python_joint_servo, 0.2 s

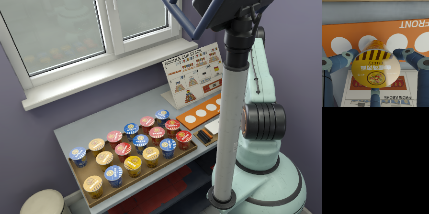R joints 39 63 61 3 52 -101, 500 -417 113, 0 0 -100, 50 86 0, 69, tips 0 -41 147, 37 22 146, -37 21 146. Torso joints 322. Base. Camera -343 583 1014, 65 -39 -65, -55 -84 -4
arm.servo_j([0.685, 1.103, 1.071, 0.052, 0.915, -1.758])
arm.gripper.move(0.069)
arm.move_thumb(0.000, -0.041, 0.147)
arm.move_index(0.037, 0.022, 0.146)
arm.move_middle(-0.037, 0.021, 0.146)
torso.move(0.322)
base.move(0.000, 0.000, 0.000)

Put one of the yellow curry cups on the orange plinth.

arm.servo_j([0.704, 1.148, 0.983, 0.047, 0.950, -1.778])
arm.gripper.move(0.054)
arm.move_thumb(0.000, -0.032, 0.145)
arm.move_index(0.024, 0.014, 0.144)
arm.move_middle(-0.024, 0.014, 0.144)
